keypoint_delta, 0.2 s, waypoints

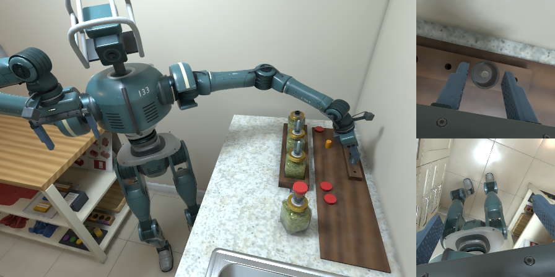R -408 365 520, 0 100 0, -96 0 -29, 110. L 498 680 709, 45 88 -13, -28 0 -96, 42. Base. Camera 761, -7 61 79, 99 11 0

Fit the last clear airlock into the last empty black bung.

R500500500 L500512500 B500500500
